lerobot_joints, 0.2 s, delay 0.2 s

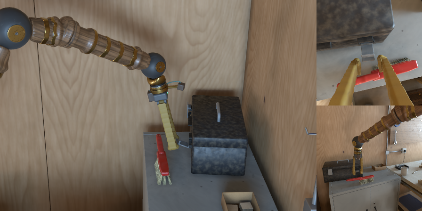R joints -28 29 88 -11 51 41, 884 416 107, 25 -3 -97, -11 -99 0, 50. Camera 703 -1391 1089, 6 91 -42, 100 -6 2
{"j1.pos": -28.5, "j2.pos": 28.9, "j3.pos": 88.5, "j4.pos": -10.9, "j5.pos": 50.9, "j6.pos": 40.7, "grip.pos": 36}

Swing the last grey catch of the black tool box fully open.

{"j1.pos": -31.6, "j2.pos": 28.2, "j3.pos": 85.6, "j4.pos": -11.2, "j5.pos": 54.8, "j6.pos": 43.3, "grip.pos": 42}
